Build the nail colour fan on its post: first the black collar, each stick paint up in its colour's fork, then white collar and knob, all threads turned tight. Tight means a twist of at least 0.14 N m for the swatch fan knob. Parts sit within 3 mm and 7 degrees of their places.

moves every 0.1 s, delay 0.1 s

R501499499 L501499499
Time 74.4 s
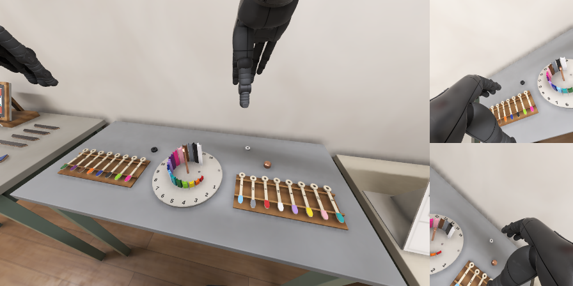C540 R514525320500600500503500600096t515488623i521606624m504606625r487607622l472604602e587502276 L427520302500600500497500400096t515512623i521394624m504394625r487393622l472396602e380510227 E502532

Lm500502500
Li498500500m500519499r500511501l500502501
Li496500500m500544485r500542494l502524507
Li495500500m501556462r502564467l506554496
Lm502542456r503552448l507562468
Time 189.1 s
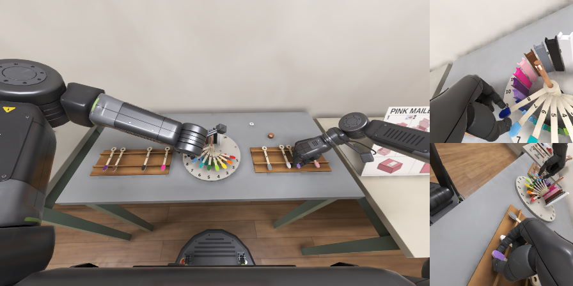C551 R588630327500600500400500490002t515534624i516560625m507544565r491540559l480538555e633554265 L478618332500600499550500414009t515470624i515436626m506456574r490460566l479461560e418539308 E500549

R495456500501504500500 L498481499e497486496
R489441500500509500500 L494477498501499500500e494483494
R475435502500517500500 L472482496501493500500e479488488
R461439503500523500500 L446491494500486500500e459495479
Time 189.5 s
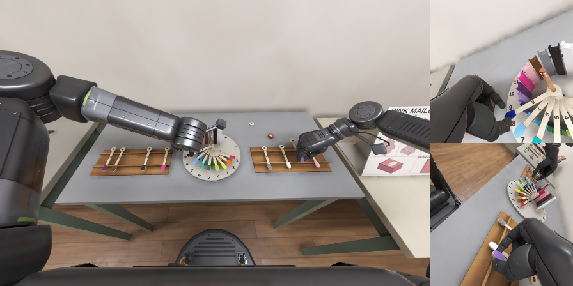C551 R587616327500600500400500496002t515534624i516560625m507544565r491540559l480538555e635550261 L477613332500600500551500414009t515470624i515436626m506456574r490460566l479461560e416535307 E500549

R445452505500527500500e498485501 L428501492500478500500e451503474
R435465506500528500500 L422507491500472500500e452506471
R429478508499529500500 L424508492500469500500
R428488508500528500500 L425509492500469500500
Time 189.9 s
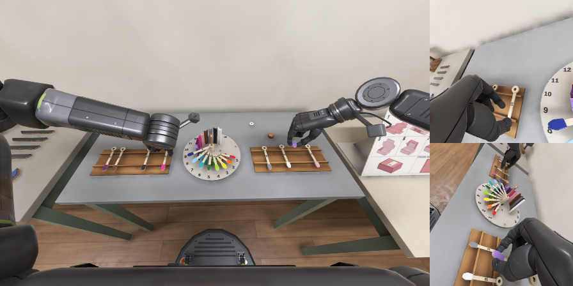C551 R569597329501600500404500528002t515534624i516560625m507544565r491540559l480538555e635544261 L454611330500600500571500430009t515470624i515436626m506456574r490460566l479461560e400534298 E500549

R429495507500527501500e475474541 L428509492499470500500
R431498506500526501500e467469545 L430508493500471501500
R433499506500526501500e461472548 L432508493500472501500
R433499507500526501500e452482553 L432508492500472501500
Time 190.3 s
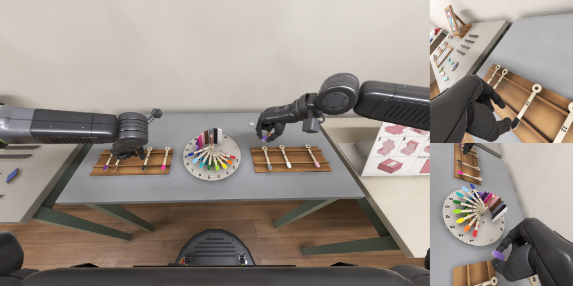C551 R542594332501600500420501560002t515534624i516560625m507544565r491540559l480538555e626535275 L426615327501600500593499463009t515470624i515436626m506456574r490460566l479461560e384539284 E500549

R431499508500527501500 L432510492500473500500
R428500508500528501500 L431512492500475500500e479511466
R427499508501528500500 L442514493500482500500
R426499508501529500500 L462515495500490501500
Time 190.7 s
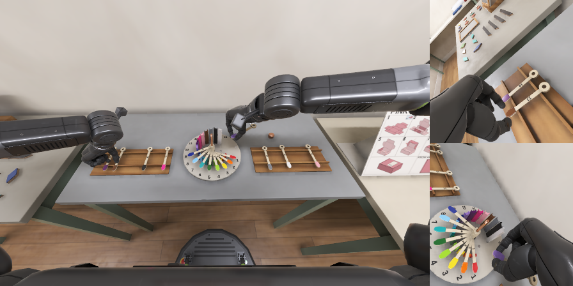C551 R516594335501600499445501584002t515534624i516560625m507544565r491540559l480538555e604527296 L400619324501600500600499499009t515470624i515436626m506456574r490460566l479461560e374544270 E500549

R428499507501526501500e409491530 L483513497
R429499507501521501500 L495506499
R441500506501514501500
R458503503
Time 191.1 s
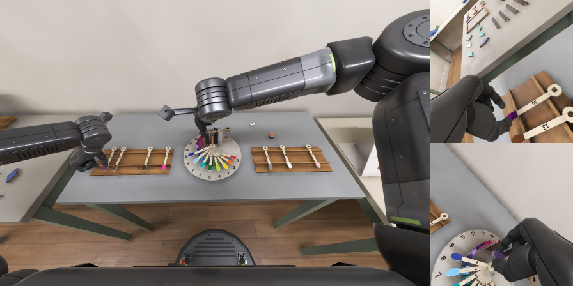C551 R484594338500600500479500598002t515534624i516560625m507544565r491540559l480538555e564524310 L389625322500600500600500507009t515470624i515436626m506456574r490460566l479461560e373546266 E500549

R479505501
R492505500
R499503499500500500500
R501502499
